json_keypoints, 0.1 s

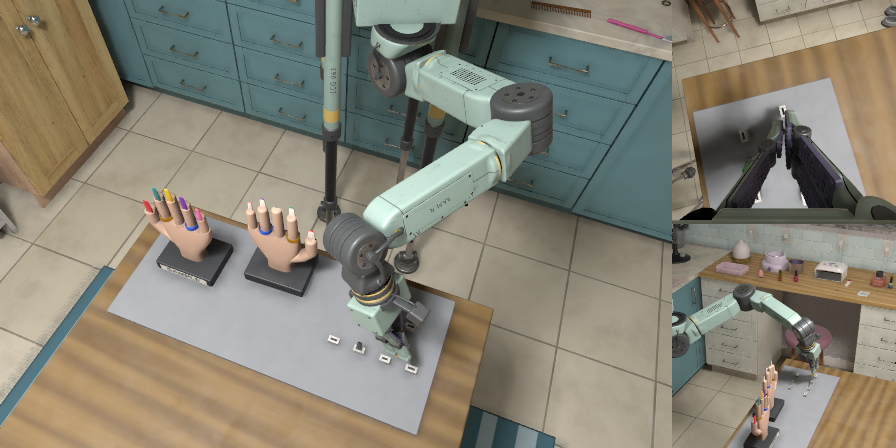R 812 -68 78, 25 32 -92, 77 -64 -1, 2. Camera 1144 -201 919, -57 4 -82, 6 100 1
{"arm": {"points": [782.7, -105.9, 188.4, 804.0, -61.2, 78.5, 820.7, -75.0, 78.3]}}

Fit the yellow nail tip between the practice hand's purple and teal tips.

{"arm": {"points": [763.3, -105.2, 221.7, 790.5, -76.3, 108.1, 801.0, -93.2, 108.0]}}
